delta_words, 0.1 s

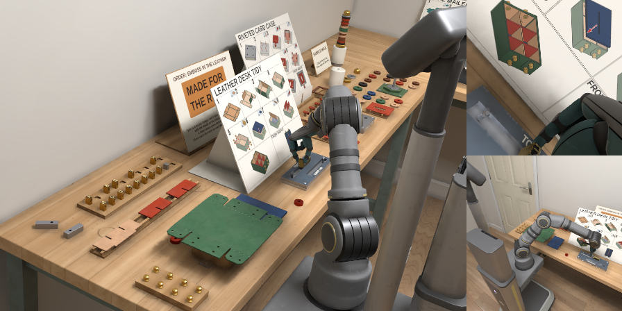R 300 840 1655, 20 98 -2, -84 18 51, 3, tips 14 27 104, 14 49 105, 6 38 53. Base. Camera 887, 6 46 89, 99 -12 0

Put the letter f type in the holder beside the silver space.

R left 3 down 6 away 2 tipaway 0 close 3t501509497i501491496m500500500 B500500500
